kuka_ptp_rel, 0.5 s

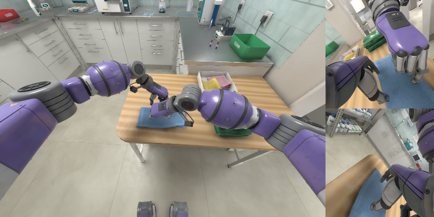R joints 78 35 -72 110 59 -55 -28, 458 13 860, 31 0 -95, 0 100 0, 44, tips 15 7 125, 15 87 126, 6 44 74, -10 40 66. L joints 96 24 -84 67 107 -61 -56, 541 13 857, -7 0 -100, 0 100 0, 44, tips 15 -7 125, 15 -87 125, 6 -43 74, -10 -40 66. Torso joints 434. Base. Head 0 52. Camera 160 0 1311, 62 0 -78, 0 -100 0

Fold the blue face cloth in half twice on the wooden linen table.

R: PTP_REL {A1 -4.41, A2 0.51, A3 -1.43, A4 0.47, A5 -9.56, A6 4.67, A7 0.94}
R: GRIP(43.7)
L: PTP_REL {A1 -1.57, A2 0.39, A3 -2.31, A4 0.82, A5 -1.33, A6 5.01, A7 -1.48}
L: GRIP(43.3)
